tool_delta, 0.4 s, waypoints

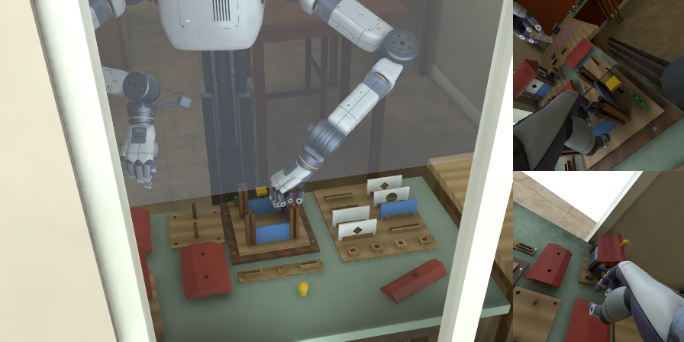R -287 865 1203, 0 100 0, -7 0 -100, 11, tips 15 28 125, 15 65 125, 6 43 74, -10 40 66, -21 39 59. L 40 1004 1269, 5 100 -5, 100 -4 9, 17, tips 15 -24 124, 15 -69 125, 7 -43 74, -10 -40 66, -21 -39 60. Base. Camera 1066, -2 57 82, 100 4 0

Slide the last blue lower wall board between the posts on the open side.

R500500500500500500499t500500500i500500500m500500500r500500500l500500499 L496505438500500498500t500500500i500500500m500500499r500500500l501500500 B500500500
